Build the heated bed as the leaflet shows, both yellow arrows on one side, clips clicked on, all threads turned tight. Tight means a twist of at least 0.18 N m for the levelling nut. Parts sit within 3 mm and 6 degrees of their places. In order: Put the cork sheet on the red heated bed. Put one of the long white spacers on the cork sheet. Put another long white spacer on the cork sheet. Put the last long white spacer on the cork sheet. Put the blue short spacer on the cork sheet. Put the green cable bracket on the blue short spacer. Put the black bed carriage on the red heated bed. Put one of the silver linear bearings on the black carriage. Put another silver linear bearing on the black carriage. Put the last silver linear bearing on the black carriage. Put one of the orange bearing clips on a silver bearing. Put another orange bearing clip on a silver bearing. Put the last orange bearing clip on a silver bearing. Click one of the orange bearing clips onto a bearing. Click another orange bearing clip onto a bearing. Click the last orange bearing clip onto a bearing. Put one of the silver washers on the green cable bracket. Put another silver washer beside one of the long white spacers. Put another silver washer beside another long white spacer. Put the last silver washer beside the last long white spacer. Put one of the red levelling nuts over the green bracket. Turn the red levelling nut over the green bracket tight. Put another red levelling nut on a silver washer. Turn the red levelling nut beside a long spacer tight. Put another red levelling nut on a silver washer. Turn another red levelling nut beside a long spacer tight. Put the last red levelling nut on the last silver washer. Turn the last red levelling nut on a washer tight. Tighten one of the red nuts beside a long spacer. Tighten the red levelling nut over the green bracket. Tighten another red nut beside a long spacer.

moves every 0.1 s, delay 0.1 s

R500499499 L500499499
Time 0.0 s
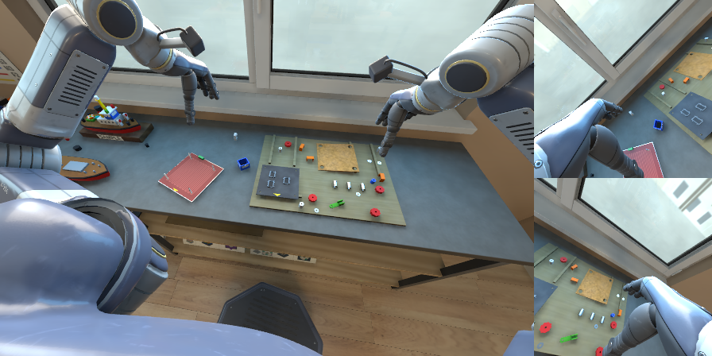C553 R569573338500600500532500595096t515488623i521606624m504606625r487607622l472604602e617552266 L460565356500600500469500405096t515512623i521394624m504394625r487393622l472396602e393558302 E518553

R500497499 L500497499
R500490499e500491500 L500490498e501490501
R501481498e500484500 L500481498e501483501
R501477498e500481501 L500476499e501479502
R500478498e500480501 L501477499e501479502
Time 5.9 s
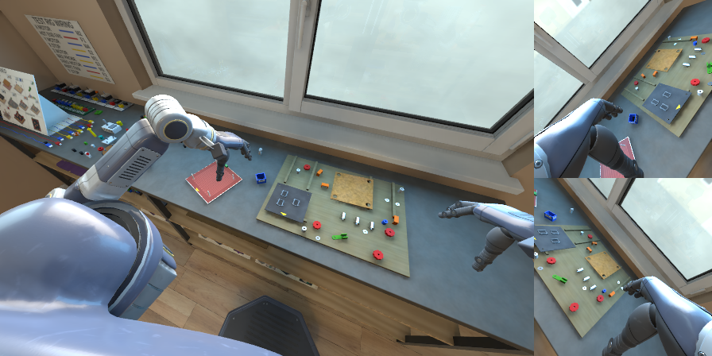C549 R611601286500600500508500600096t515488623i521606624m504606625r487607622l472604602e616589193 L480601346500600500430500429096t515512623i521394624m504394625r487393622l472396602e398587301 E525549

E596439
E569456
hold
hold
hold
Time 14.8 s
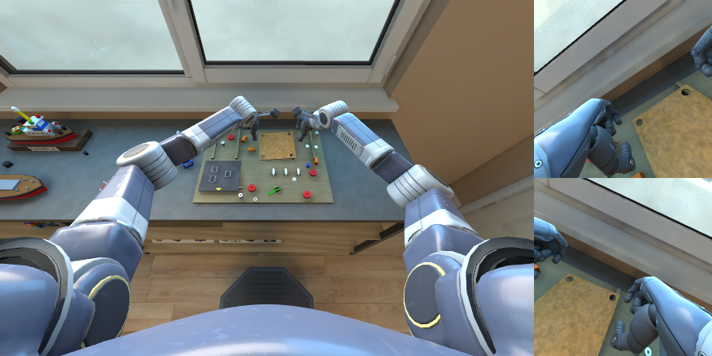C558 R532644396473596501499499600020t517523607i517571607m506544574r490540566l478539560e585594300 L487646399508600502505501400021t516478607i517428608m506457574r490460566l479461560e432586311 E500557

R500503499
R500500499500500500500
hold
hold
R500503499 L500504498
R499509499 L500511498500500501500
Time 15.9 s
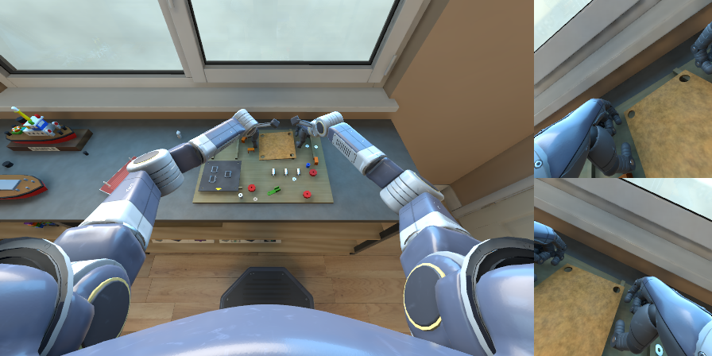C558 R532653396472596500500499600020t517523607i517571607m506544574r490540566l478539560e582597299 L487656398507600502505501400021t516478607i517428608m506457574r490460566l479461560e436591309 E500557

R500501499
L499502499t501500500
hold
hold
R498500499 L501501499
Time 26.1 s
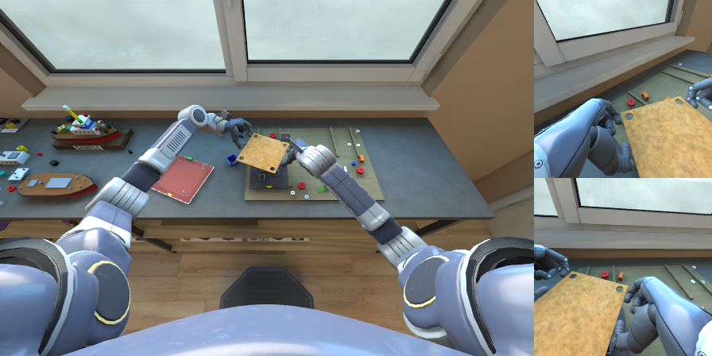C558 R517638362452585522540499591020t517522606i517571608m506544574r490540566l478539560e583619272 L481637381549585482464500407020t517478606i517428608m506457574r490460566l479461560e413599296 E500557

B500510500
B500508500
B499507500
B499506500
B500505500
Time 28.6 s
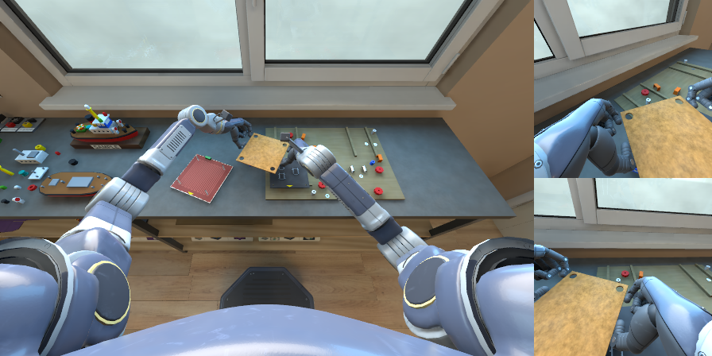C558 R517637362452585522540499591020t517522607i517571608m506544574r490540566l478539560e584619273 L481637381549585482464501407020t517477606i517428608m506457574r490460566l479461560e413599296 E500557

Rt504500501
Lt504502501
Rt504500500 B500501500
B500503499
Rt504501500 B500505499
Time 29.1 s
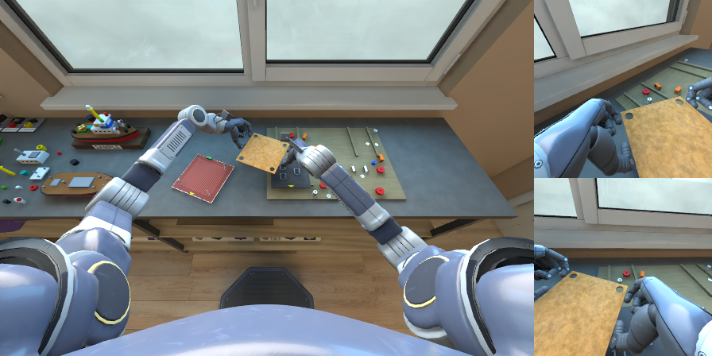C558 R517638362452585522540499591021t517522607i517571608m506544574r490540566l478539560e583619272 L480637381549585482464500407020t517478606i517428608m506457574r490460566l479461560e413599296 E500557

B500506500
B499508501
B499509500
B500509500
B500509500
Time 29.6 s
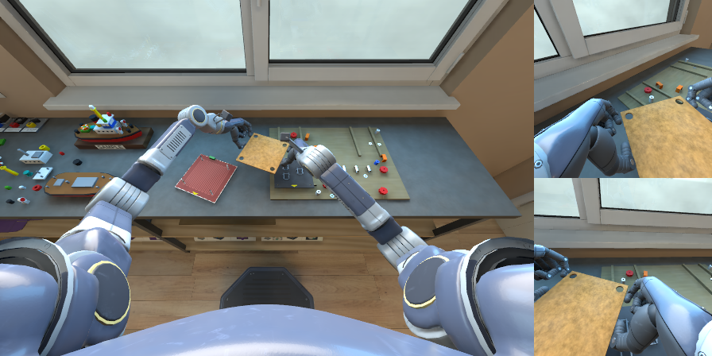C558 R517638362452585522540499591020t517522606i517571608m506544574r490540566l478539560e583619273 L481637381549585482464500407020t517478606i517428608m506457574r490460566l479461560e413599296 E500557

B499510500
B499510500
B500510500
B500509500
B500509500
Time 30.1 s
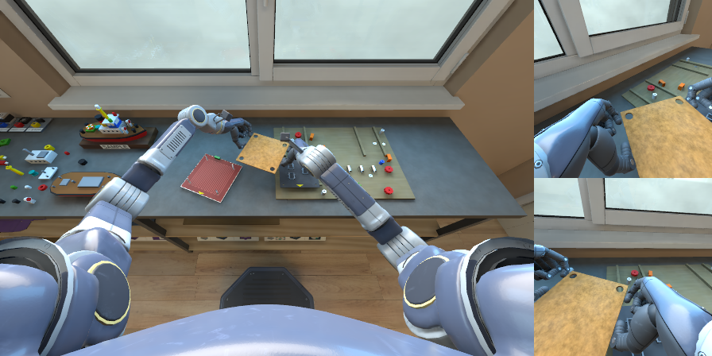C558 R517638362452585522540499591020t517522606i517571608m506544574r490540566l478539560e583619273 L481637381549585482464501407020t517478606i517428608m506457574r490460566l479461560e413599296 E500557

B500508500
B500506499
B499504500
Rt504501501 B499503500
hold
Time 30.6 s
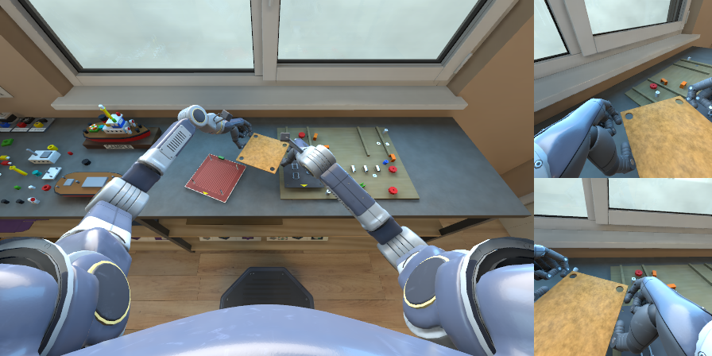C558 R517638362452585522540499591020t517522606i517571608m506544574r490540566l478539560e584619272 L481638381549585482464500407020t517478606i517428608m506457574r490460566l479461560e413599295 E500557

B500501500
B500502500
B500503500
B500505500
B500506500
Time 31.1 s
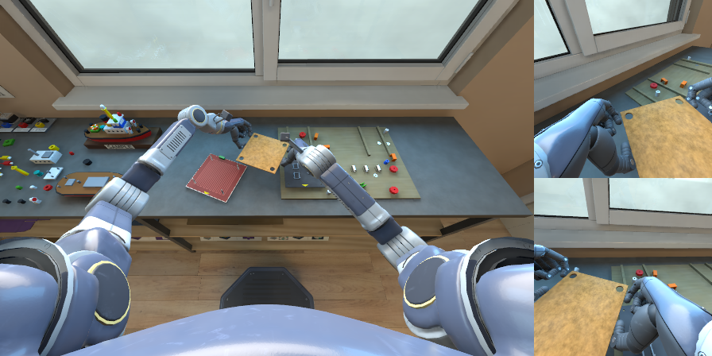C558 R517638362452585522540499591020t517522607i517571608m506544574r490540566l478539560e584619272 L481638381549585482464500407020t517478606i517428608m506457574r490460566l479461560e413599295 E500557

B500508500
B500508500
B500509500
B499510500
Rt503501500 B499510500
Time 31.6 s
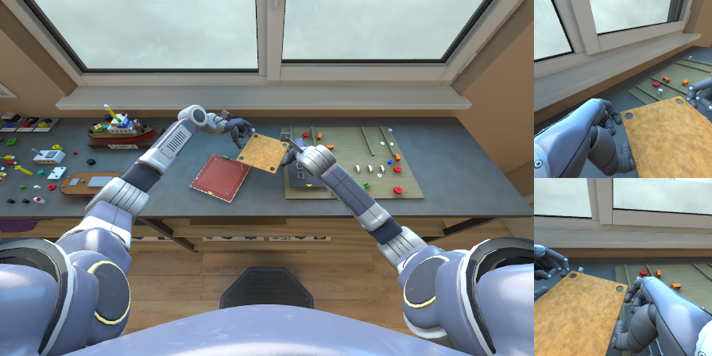C558 R517638362452585522540499591020t517522607i517571608m506544574r490540566l478539560e584619272 L481637381549585482464500407020t517478606i517428608m506457574r490460566l479461560e413599295 E500557

B499510500
B500510500
B500510500
B500509500
Rt504500501 B499507500
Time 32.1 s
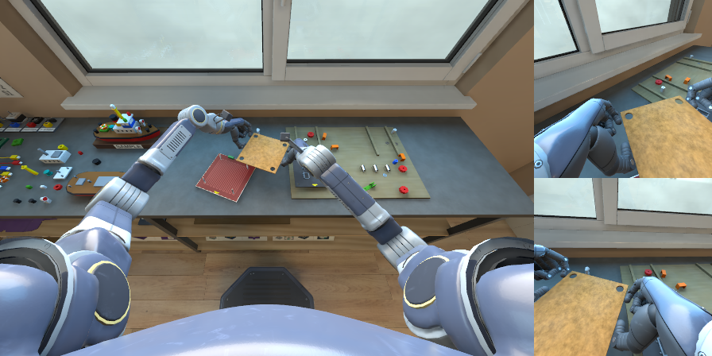C558 R517638362452585522540499591019t516523606i517571608m506544574r490540566l478539560e584619273 L481637381549585482464500407020t517478606i517428608m506457574r490460566l479461560e413599296 E500557

B500506500
Lt504501501 B500505500
B500504500
hold
B500501500
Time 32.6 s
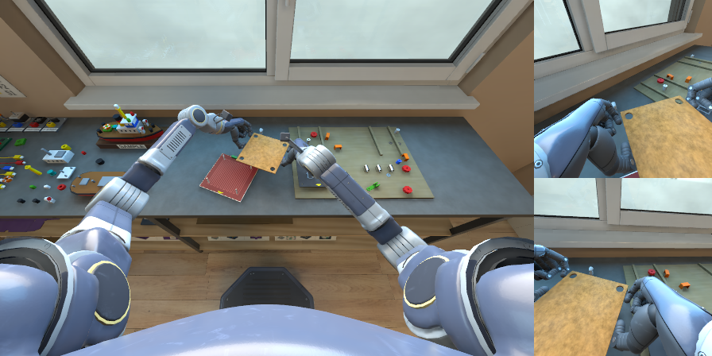C558 R517638362452585522541499591020t516523606i517571608m506544574r490540566l478539560e584619272 L481638381549585482464500407020t517477605i517428608m506457574r490460566l479461560e413599295 E500557

B500502500
B500503500
B500504500
B499505500
Rt505499501 Lt504502501 B499507500
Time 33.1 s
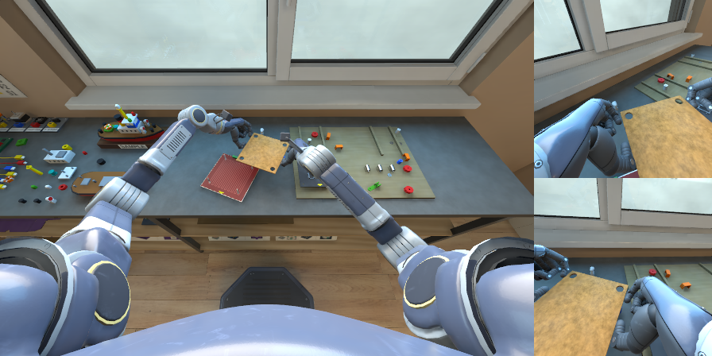C558 R517638362452585522541499591020t516523606i517571608m506544574r490540566l478539560e584619272 L481637381549585482464500407020t517477605i517428608m506457574r490460566l479461560e413599295 E500557

Ri500501499 B500508500
B500509499
B500510499
Ri500500501 B499510500
B499510501
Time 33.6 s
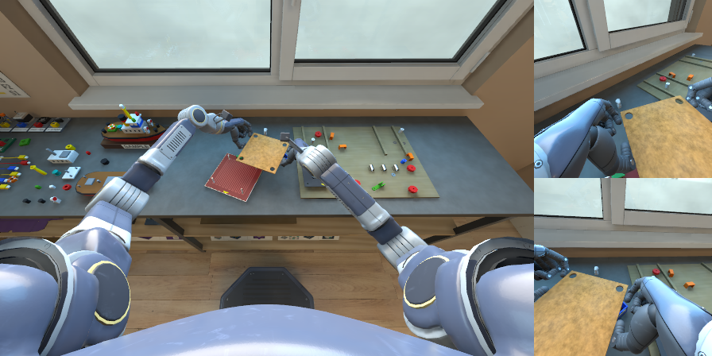C558 R517638362452585522540499591020t517522606i517572607m506544574r490540566l478539560e584619272 L481638381549585482464500407020t517478605i517428608m506457574r490460566l479461560e413599295 E500557

B499510500
Rt504500501 Lt504501501 B500510500
B500509500
B500508500
B500507500
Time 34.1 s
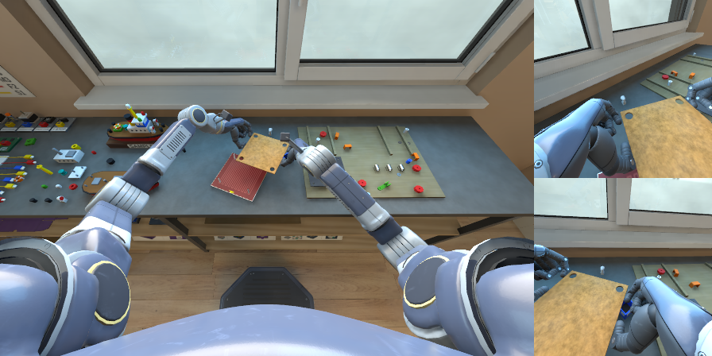C558 R517638362452585522540499591021t517522607i517572608m506544574r490540566l478539560e584619273 L481637381549585482464500407020t517478605i517428608m506457574r490460566l479461560e413599296 E500557

B500506500
Rt504501500 B500504500
B499502500
hold
Rt503501501 B500502500
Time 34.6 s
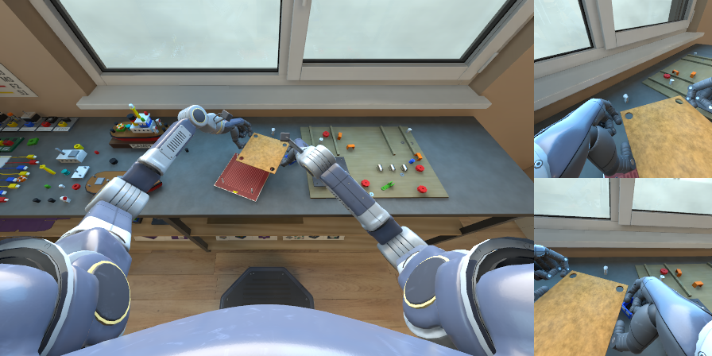C558 R517638362452585522540499591021t517522606i517572608m506544574r490540566l478539560e584619272 L481638381549585482464500407020t517478605i517428608m506457574r490460566l479461560e413599295 E500557

B500504500
B500507500
B500509500
B500512500
Ri500499499 B499514500
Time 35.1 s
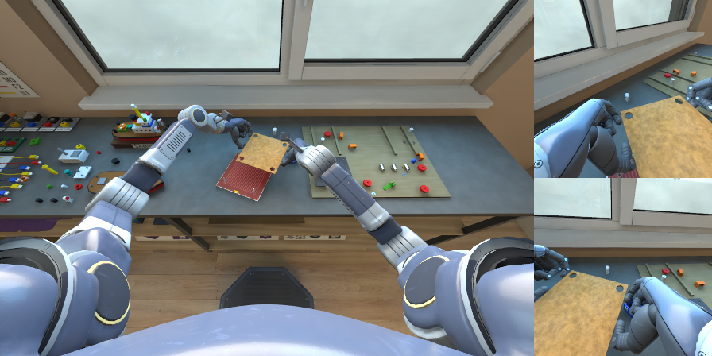C558 R517638362452585522540499591020t516523606i517572608m506544574r490540566l478539560e583619272 L481638381549585482464500407020t517478605i517428608m506457574r490460566l479461560e412599295 E500557

B499515499
B499515499
B499516500
B499516500
B500515500
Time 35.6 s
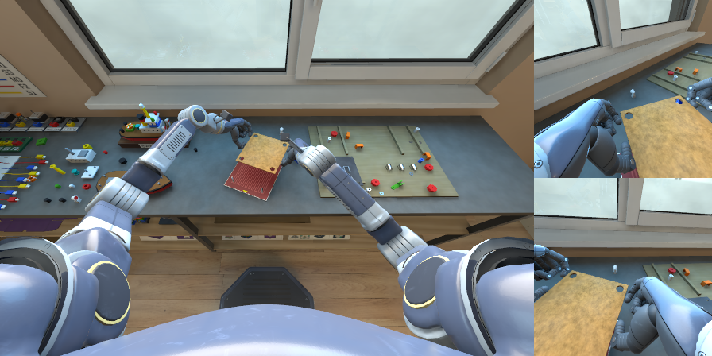C558 R517638362452585522540499591020t516523606i517571607m506544574r490540566l478539560e584619272 L481637381549585482464500407020t517478605i517428608m506457574r490460566l479461560e413599295 E500557

B500513500
B499511500
Rt504500500 B499509500
B500507500
B500504500
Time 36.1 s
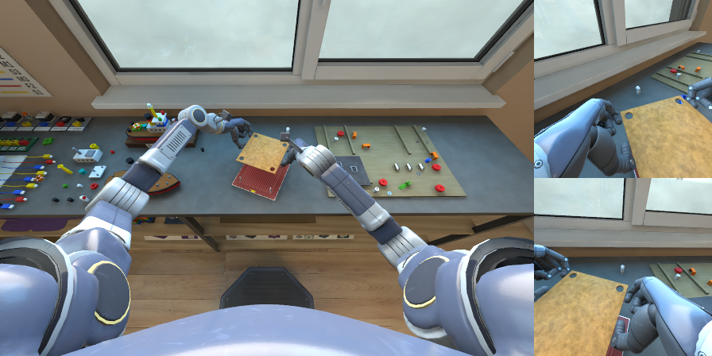C558 R517638362452585522540499591020t516523606i517571607m506544574r490540566l478539560e584619273 L481637381549585482464501407020t517478605i517428608m506457574r490460566l479461560e413599296 E500557

hold
Rt504499501
hold
hold
hold
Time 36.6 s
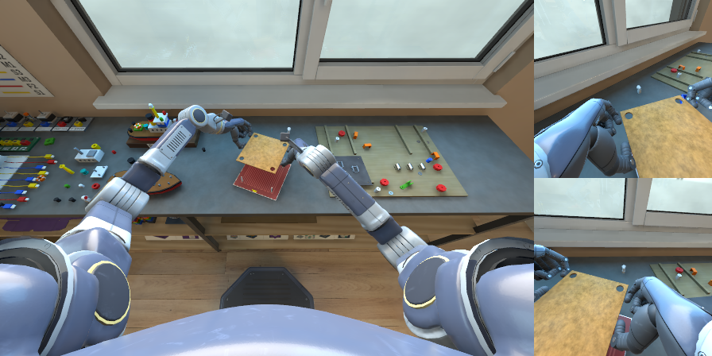C558 R517638362452585522540499591019t516523606i517571607m506544574r490540566l478539560e584619272 L481637381549585482464500407020t517478605i517428608m506457574r490460566l479461560e413599295 E500557

R497503494 L503503491
R497506489 L502506485
R496508486500499500500 L502508483500499500500
R496508486t505498502 L502508483
R496509486 L502508483
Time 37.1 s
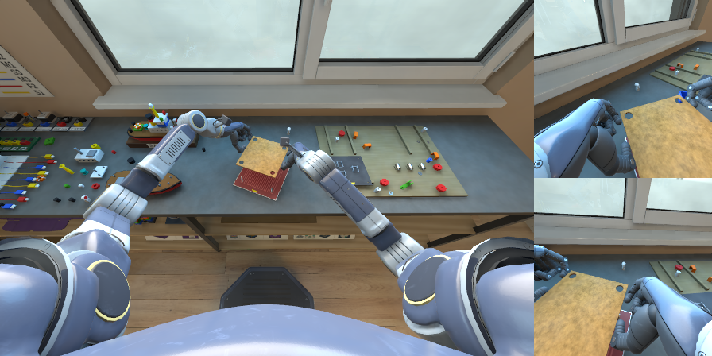C558 R516640358452585521540499592019t516523606i517571607m506544574r490540566l478539560e582622267 L480640377549585482465501406020t517477605i517428608m506457574r490460566l479461560e411603291 E500557

R497509486 L502509483
R497510487500499500500t504499501 L503511484
R497511488500499499500e497504490 L503511485500499501500
R496512490498500495500e498500501 L503512488502499505500
R496513493496501490500e498497514 L504513491504500510500
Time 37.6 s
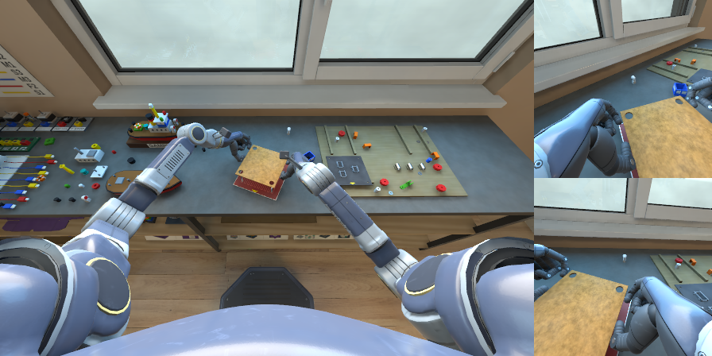C558 R516646352453586521539499592021t517522607i517571607m506544574r490540566l478539560e581624260 L480646370548586483466501406020t517477605i517428608m506457574r490460566l479461560e410607285 E500557

R497514496494500486500t504500500 L504515494505500514500
R497515499493500484500 L504515495506500516500t504501501e500495506
R497513500494500484500 L504513496506500516500
R497510499495500486500i500501501 L504511497505500514500
R498505499497501492500t504501500 L504506497503500508500
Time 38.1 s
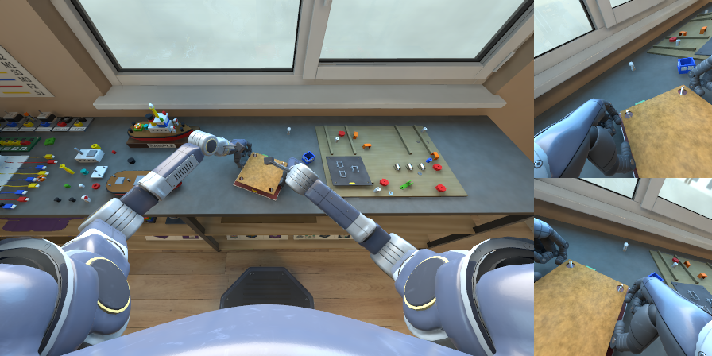C558 R517654350477597511538499592021t517522607i517571607m506544574r490540566l478539560e579621273 L479654369524597492465501406020t516477605i517428608m506457574r490460566l479461560e410606286 E500557

hold
hold
R499500500 L503500497
R499501500500499500500 L503501498
R499502500t503501500 L503502498500499500500
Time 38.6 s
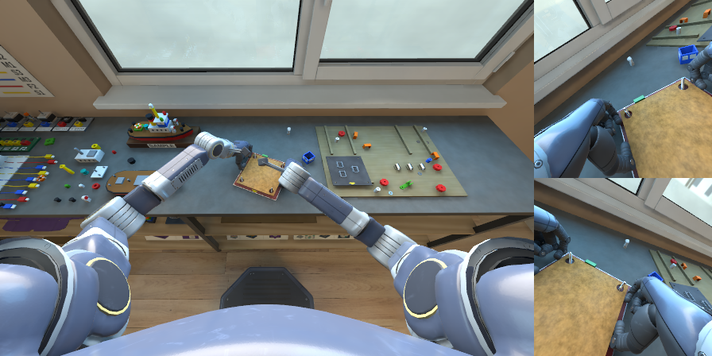C558 R517655350482598509539499592021t517522607i517572608m506544574r490540566l478539560e578620274 L479655369519598494465501406020t516478606i517428608m506457574r490460566l479461560e410606286 E500557

R500502500
L502500497
hold
L502500498
Rt503502500
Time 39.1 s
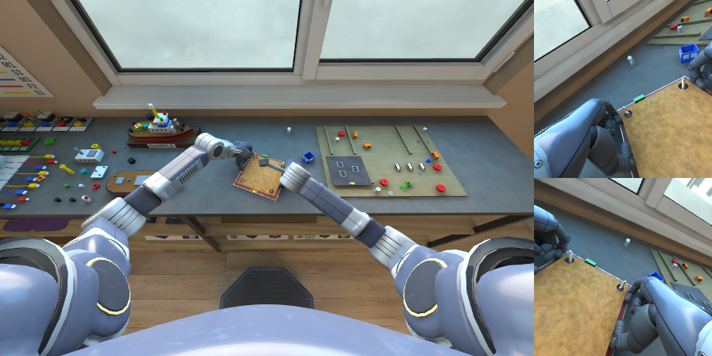C558 R517656350482598509538499592021t517522607i517572608m506544574r490540566l478539560e578621274 L479656369519598494466501406020t517478606i517428608m506457574r490460566l479461560e410606286 E500557

hold
R500500499 L501499498
R501500499 L500499499
R502500499 L500499499
R502500499 L499499500t502501500
R502500498t501501500 L498499500t501500500
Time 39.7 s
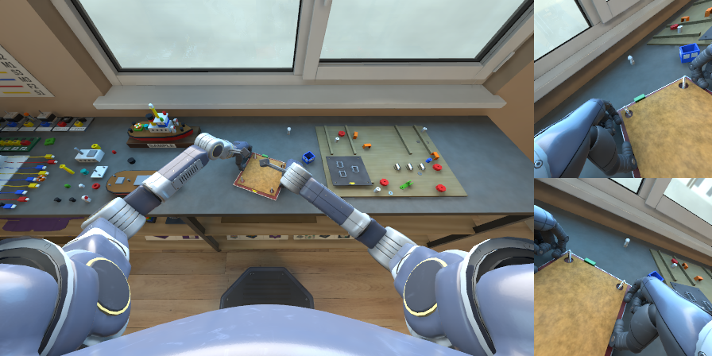C558 R518656350482598509538499593020t519523607i517572608m506544574r490540566l478539560e579621273 L478656369519598494466501406021t519478606i517428608m506457574r490460566l479461560e410606286 E500557

R503499498i500500499 L497499500
R504499498t499500499 L496500500t498500501
R504498497t498499500 L496498501
R504491498t498499500 L497490500t498500500
R503482499 L498481499
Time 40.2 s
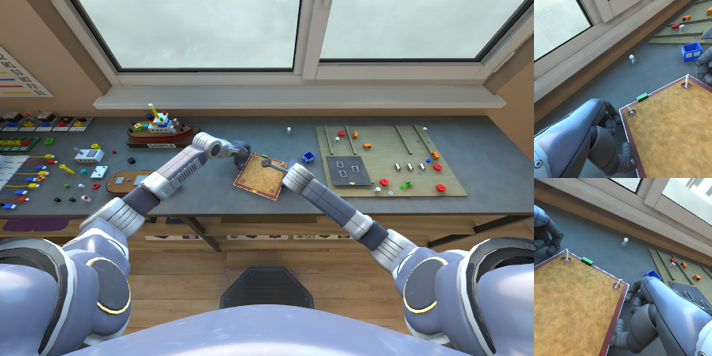C558 R519655349482598509538499592020t518523606i517572607m506544574r490540566l478539560e579621271 L476655370519598494466501406021t518478607i517428608m506457574r490460566l479461560e409606286 E500557

R502477499t499499500e505494511 L498476499
R502477499 L498477499
R501486499 L499486499
R500495499
hold
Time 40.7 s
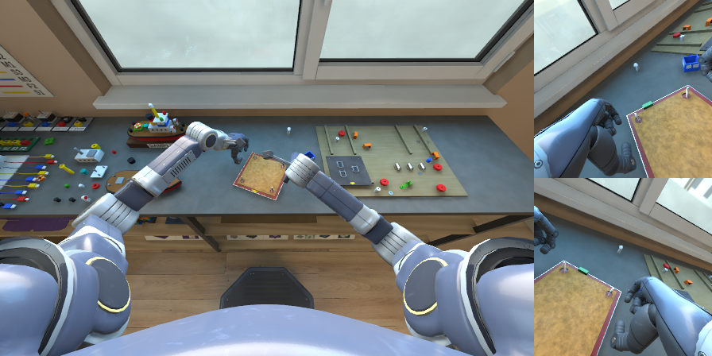C558 R520646349482598509538499592020t517522606i517572607m506544574r490540566l478539560e581619275 L476646370519598494466501406021t517478606i517428608m506457574r490460566l479461560e407603287 E500557

hold
R499506499 L502506499
R499513499 L502513499e502502500
R498517500 L503517498e503503499
R498517500 L502517499
R498515499 L502514499
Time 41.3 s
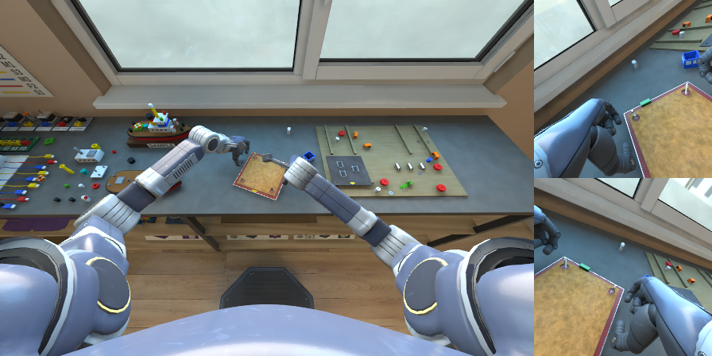C558 R519651349482598509538499592020t517522606i517572607m506544574r490540566l478539560e580620274 L476651370519598494466501406021t517478606i517428608m506457574r490460566l479461560e408604287 E500557

R498511499 L502511499
R497505500 L503505497
R495501501 L505501497
R495499501 L506499497
R496499501 L506499497
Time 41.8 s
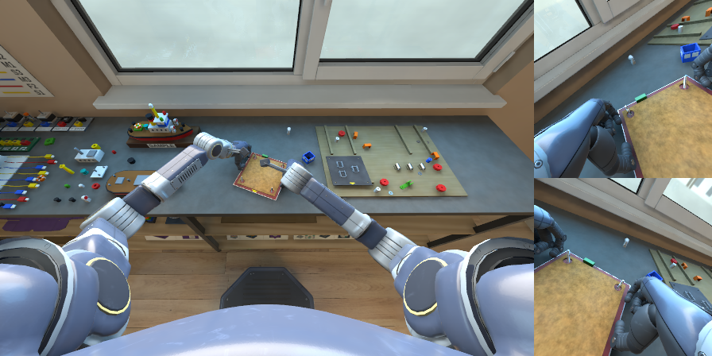C558 R517656350482598509538499592020t517522606i517572607m506544574r490540566l478539560e578621273 L478656369519598494466501406021t517478606i517428608m506457574r490460566l479461560e410606286 E500557

R498499501
Lt500500501
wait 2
Rt502500500 Lt500500501i500501500
R500500498 L501500499500501500500
R500500497500501500500
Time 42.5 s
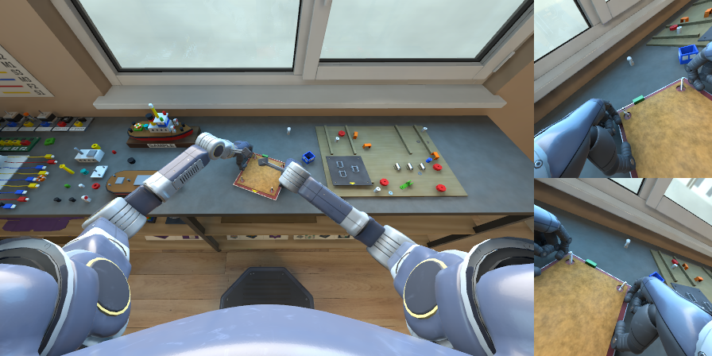C558 R517656351482598509538499592021t516522606i517572607m506544574r490540566l478539560e578621274 L479656369519598494466501406020t517477606i517428608m506457574r490460566l479461560e411606286 E500557

R500499497t502500501 L501500499501501500500
R500499498t502500501
hold
L501501499
Rt502500500
hold
R501500499 L499501500
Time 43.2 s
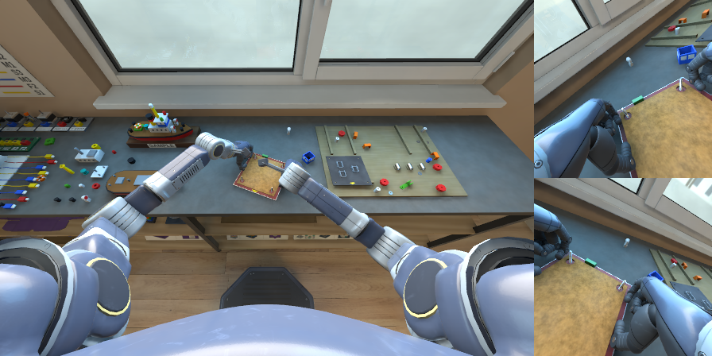C558 R517656350482598509539499592020t517522607i517572607m506544574r490540566l478539560e578621273 L479655369519598494465501406020t517478606i517429608m506457574r490460566l479461560e411606286 E500557

R502500499 L498501500i500501499
R503500498 L498501500
R503499498t499500500 L497500500t500501500i500499500
R503499498 L496500501
R503500498 L496500501t499501500
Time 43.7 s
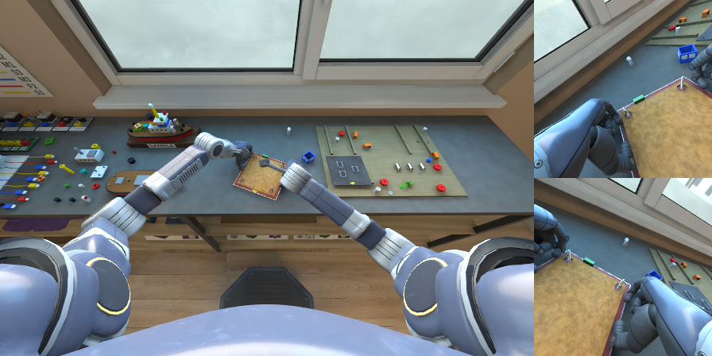C558 R518656349482598509539499592020t518522607i517572607m506544574r490540566l478539560e578621272 L478656369519598494465501406020t517478607i517429607m506457574r490460566l479461560e410606286 E500557

R504500498e503499500 L496499501
R504498498e504498500 L496497501
R503490498e503497502 L497490500t500499500
R503481498e502496506 L498482499
R502477499e503495509 L499477499
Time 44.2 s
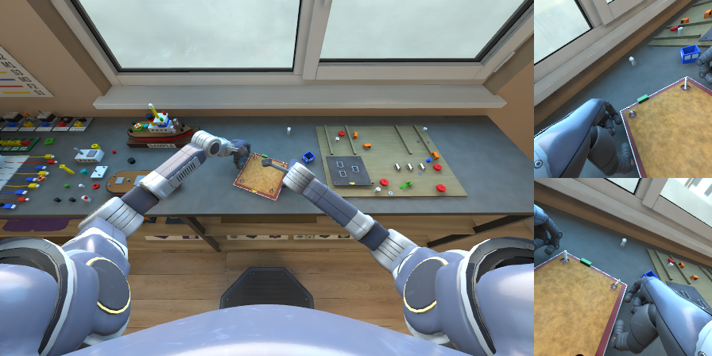C558 R520652349482598509539499592020t517522607i517572607m506544574r490540566l478539560e580620272 L477652370519598494465501406020t516478607i517428608m506457574r490460566l479461560e409605286 E500557

R502478499e502495510 L499477499
R501486499e501497507 L499485499
R500495499e500498503
Re500499501
hold
